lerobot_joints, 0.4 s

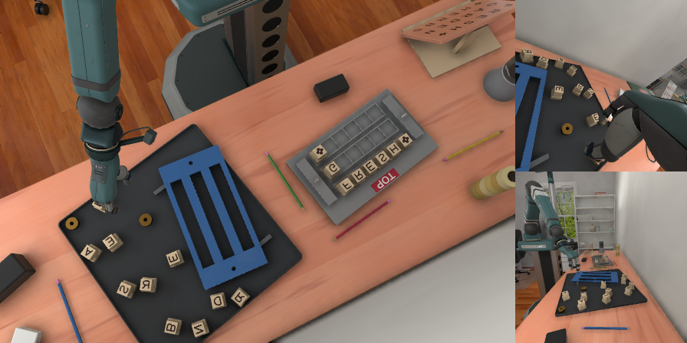R joints -49 39 106 -3 4, 437 463 890, -2 5 -100, 70 72 2, 30, tips 15 16 124, 15 78 126, 6 44 74. Torso joints 637. Base. Camera 251 767 1849, -10 -22 -97, -90 44 0
{"j1.pos": -49.1, "j2.pos": 38.8, "j3.pos": 105.7, "j4.pos": -2.9, "j5.pos": 4.2, "grip.pos": 31, "thumb_x.pos": 15.0, "thumb_y.pos": 16.0, "thumb_z.pos": 124.1, "index_x.pos": 14.9, "index_y.pos": 77.6, "index_z.pos": 125.6, "middle_x.pos": 6.4, "middle_y.pos": 43.8, "middle_z.pos": 74.5, "t1.pos": 636.8, "forward.pos": 0.0, "left.pos": 0.0, "turn_left.pos": 0.0}

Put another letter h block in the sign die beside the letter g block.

{"j1.pos": -42.3, "j2.pos": 47.9, "j3.pos": 100.3, "j4.pos": -7.5, "j5.pos": 4.8, "grip.pos": 31, "thumb_x.pos": 15.1, "thumb_y.pos": 15.9, "thumb_z.pos": 124.1, "index_x.pos": 14.9, "index_y.pos": 77.3, "index_z.pos": 125.6, "middle_x.pos": 6.4, "middle_y.pos": 43.8, "middle_z.pos": 74.6, "t1.pos": 636.8, "forward.pos": 0.0, "left.pos": 0.0, "turn_left.pos": 0.0}
